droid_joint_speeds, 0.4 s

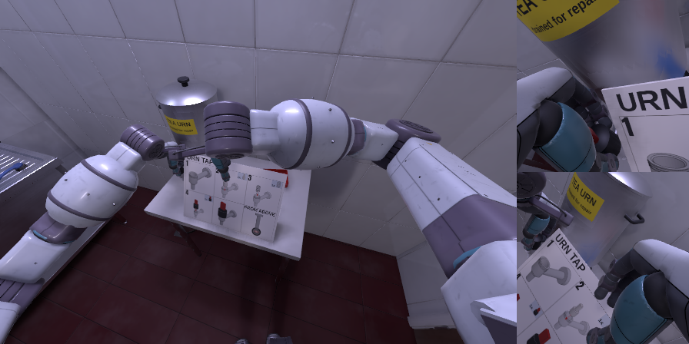R joints 86 29 -75 133 42 -104 85, 522 48 333, 5 2 -100, 99 10 6, 41, tips 21 27 153, 33 89 155, 9 88 154. L joints 47 45 -35 112 30 -86 46, 696 269 187, -1 2 -100, -99 -14 1, 34, tips 22 -30 153, 34 -85 154, 9 -85 154. Torso joints 543. Base. Camera 140 -10 721, 67 -8 -74, -12 -99 0

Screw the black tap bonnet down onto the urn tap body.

[0.00, 0.01, 0.01, 0.00, 0.00, 0.00, 0.00, 0.65, 0.000, 0.000, 0.000, 0.000, 0.000, 0.000, 0.000, 0.000, 0.000, 0.18, 0.24, -0.13, -0.31, 1.25, 0.66, -1.80, 0.86, 0.001, -0.027, -0.006, -0.001, 0.016, -0.003, 0.000, 0.013, -0.004, -0.002, 0.000, 0.000, 0.000]
